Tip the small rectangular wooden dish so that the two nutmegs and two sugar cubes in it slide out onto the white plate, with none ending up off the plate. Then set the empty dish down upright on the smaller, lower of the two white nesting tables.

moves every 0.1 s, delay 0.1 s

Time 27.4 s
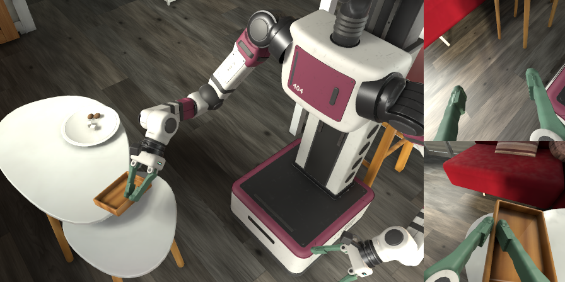C549 R450706375463552423419524554005e502695466 L575742342423563493494505600100e660688383

R518539485512483512500
R515548489510485511500
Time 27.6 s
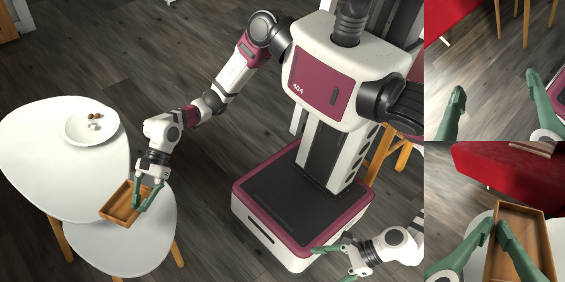C549 R455713371469556423411511544005e505696462 L575742342423563493494505600100e660688383

R510548492506491507500
R505542495
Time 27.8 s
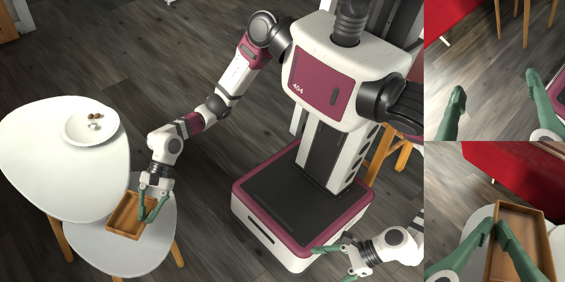C549 R458725368472559424406501535005e508698458 L575742342423563493494505600100e660688383

R502533498
R500524501
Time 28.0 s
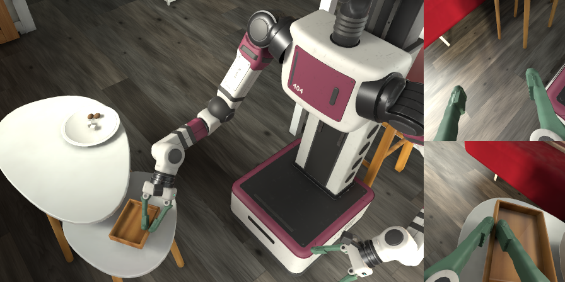C549 R459733367473559424406500534005e511699456 L575742342423563493494505600100e660688383

R499512501
hold
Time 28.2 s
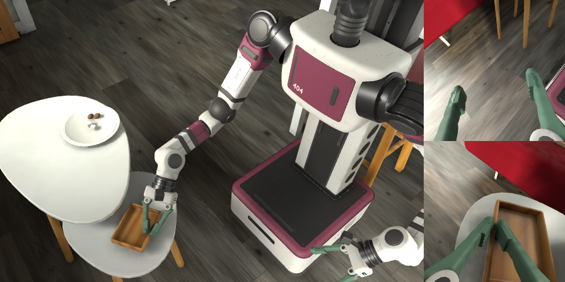C549 R459738367473559424406500534005e512699455 L575742342423563493494505600100e660688383

hold
hold
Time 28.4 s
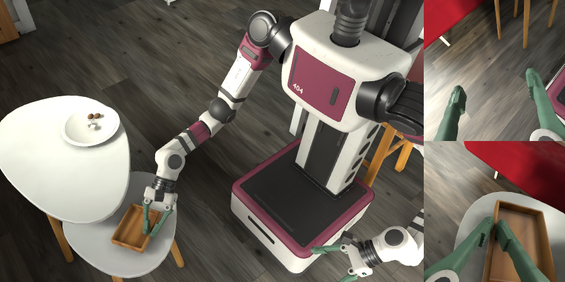C549 R458738367472559424406500534005e512699455 L575742342423563493494505600100e660688383

hold
R500505500
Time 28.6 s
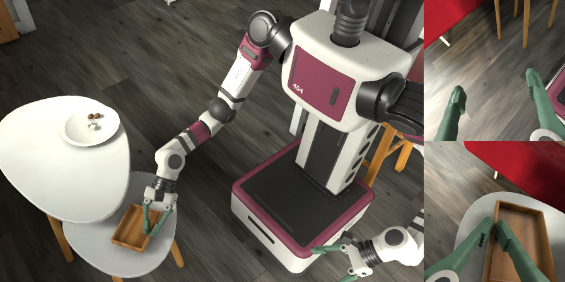C549 R458738367472559424406500534005e512699455 L575742342423563493494505600100e660688383

R500510500
R500510500
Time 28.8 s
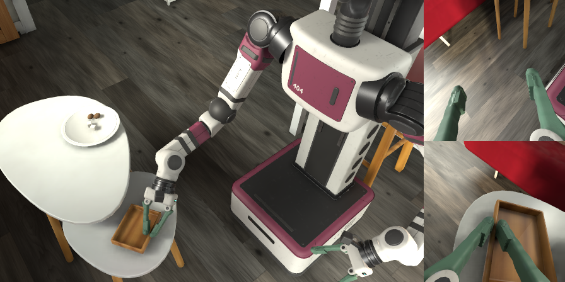C549 R458740367472559424406500534005e512699455 L575742342423563493494505600100e660688383

R500508501
R500505501
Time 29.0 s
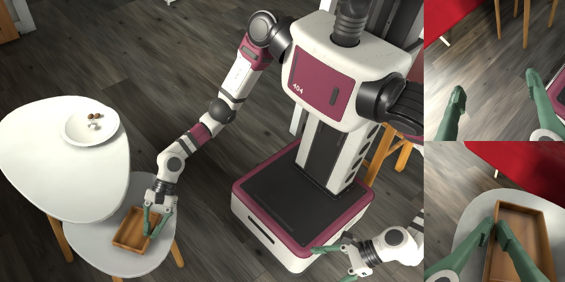C549 R458742367472559424406500534005e512699454 L575742342423563493494505600100e660688383

R500503500501500500510
R500502500501500500508
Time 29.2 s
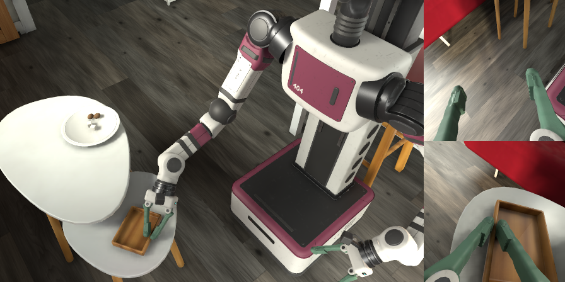C549 R458742367472559424406500534005e512699454 L575742342423563493494505600100e660688383

hold
hold
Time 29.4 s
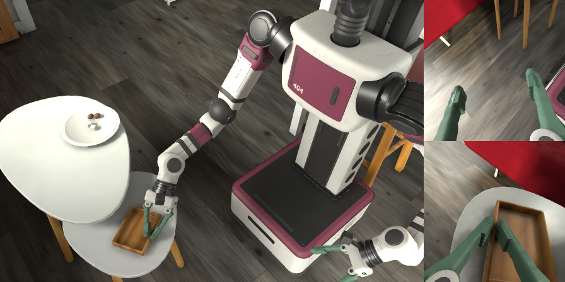C549 R458742367472560425406499534005e512699454 L575742342423563493494505600100e660688383

R500502500
hold
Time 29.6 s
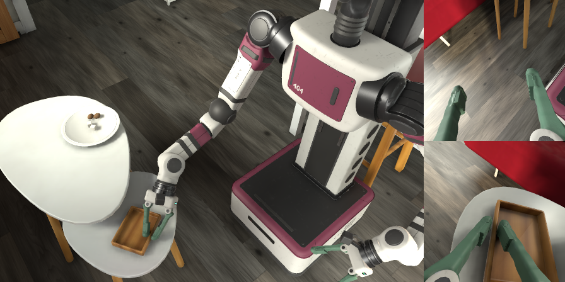C549 R458742367472560425406499534014e512699454 L575742342423563493494505600100e660688383

hold
hold
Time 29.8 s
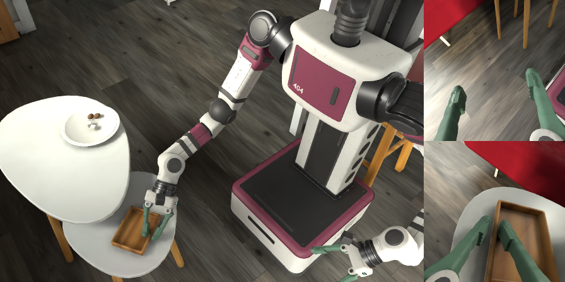C549 R458742367472560425406499534014e512699454 L575742342423563493494505600100e660688383

R500495500
R500487501500500499512
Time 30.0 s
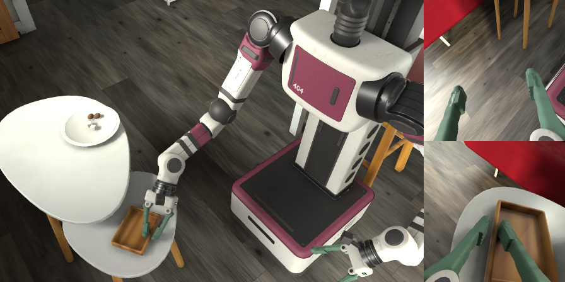C549 R458742367472560425406499534014e512699454 L575742342423563493494505600100e660688383

R502477505
R504471509500500500540
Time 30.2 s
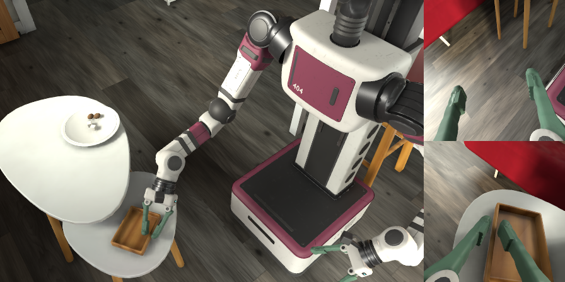C549 R459739368472560425406500534014e512699455 L575742342423563493494505600100e660688383

R505470513500500500540
R506472516500500500540
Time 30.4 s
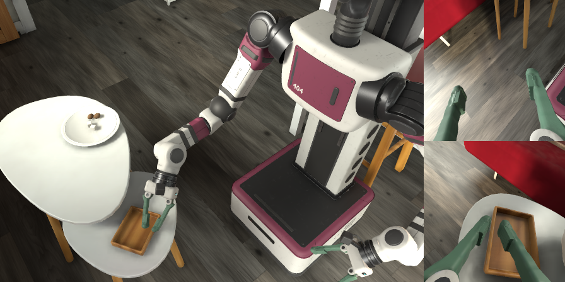C549 R460732370472560425406499535015e512700458 L575742342423563493494505600100e660688383

R505476515500500500540
R504480512500500500540
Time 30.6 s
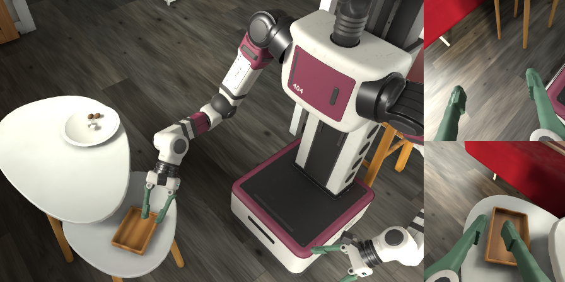C549 R461726374472560425406499535029e513700462 L575742342423563493494505600100e660688383

R503489507500499499540
R501497502500499499537
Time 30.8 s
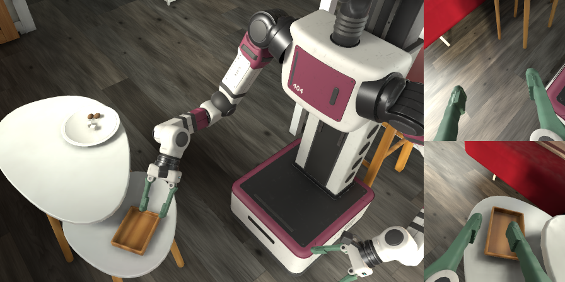C549 R462722376472560425406499535047e512701465 L575742342423563493494505600100e660688383

hold
hold
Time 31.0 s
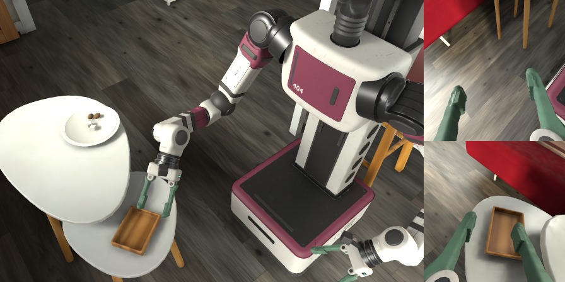C549 R462722377472560425406500534065e512700465 L575742342423563493494505600100e660688383

hold
hold
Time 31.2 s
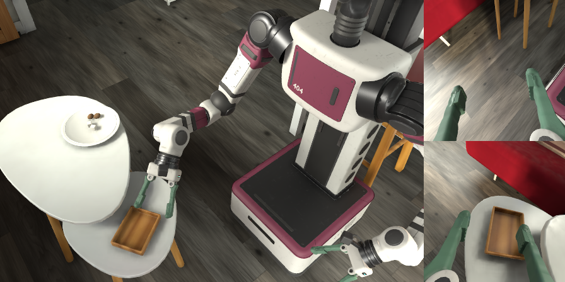C549 R462722377473560425406500534080e512700465 L575742342423563493494505600100e660688383

hold
hold
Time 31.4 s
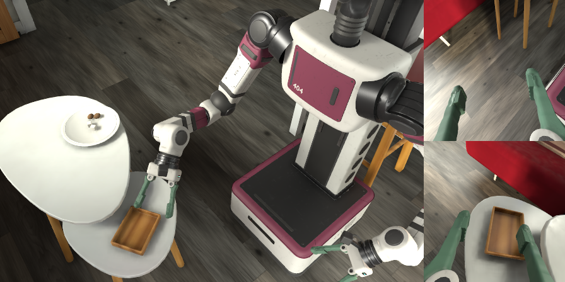C549 R462722377473560425406500534080e512700465 L575742342423563493494505600100e660688383

hold
hold
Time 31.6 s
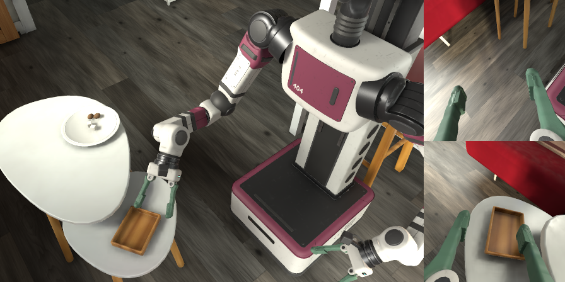C549 R462722377473560425406500534080e512700465 L575742342423563493494505600100e660688383

hold
hold
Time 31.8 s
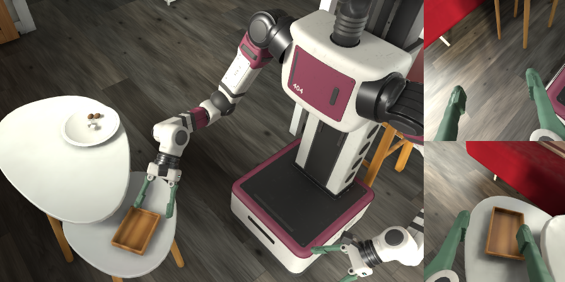C549 R462722377473560425406500534080e512700465 L575742342423563493494505600100e660688383

hold
hold
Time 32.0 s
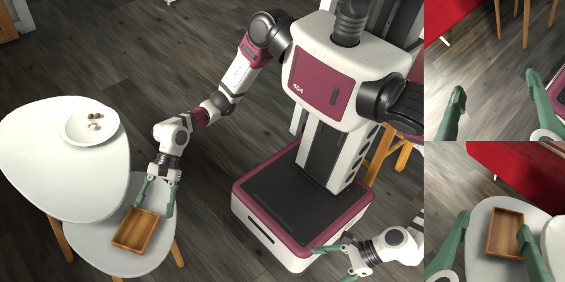C549 R462722377473560425406500534080e512700465 L575742342423563493494505600100e660688383

hold
hold
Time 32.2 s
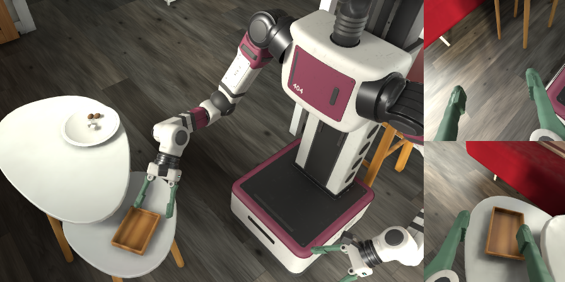C549 R462722377473560425406500534080e512700465 L575742342423563493494505600100e660688383

hold
hold
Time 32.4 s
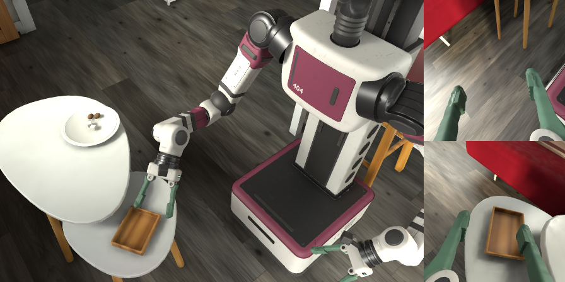C549 R462722377473560425406500534080e512700465 L575742342423563493494505600100e660688383

hold
hold
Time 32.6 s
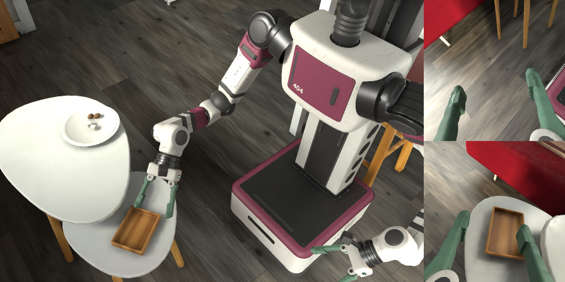C549 R462722377473560425406500534080e512700465 L575742342423563493494505600100e660688383

done
